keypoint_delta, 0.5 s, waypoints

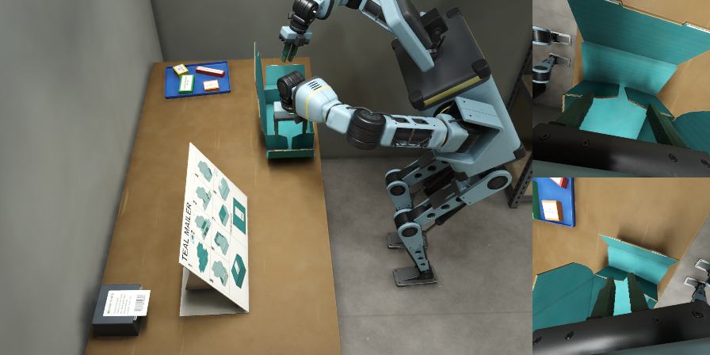R 37 1156 1675, -32 94 -11, 82 33 47, 20. L 38 1235 1348, -2 100 2, -100 -2 -3, 83. Base. Camera 1323, -3 74 68, 100 4 0

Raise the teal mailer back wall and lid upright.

R493564602500486460458487493 L502514501495500498504500499
